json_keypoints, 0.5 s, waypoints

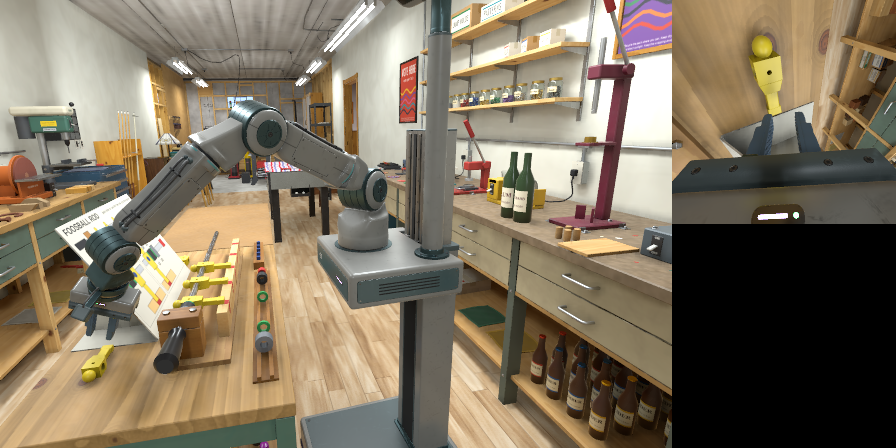R 701 171 58, 34 -36 -87, 92 -7 38, 27. Base. Camera 408 988 457, -25 -93 -25, -96 27 -3
{"arm": {"points": [660.4, 214.2, 162.1, 679.0, 172.5, 48.7, 722.3, 169.4, 66.6]}, "base": [0.0, 0.0, 0.000]}

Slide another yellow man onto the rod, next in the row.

{"arm": {"points": [682.4, 226.6, 113.4, 679.9, 172.4, 3.8, 725.5, 169.3, 14.4]}}
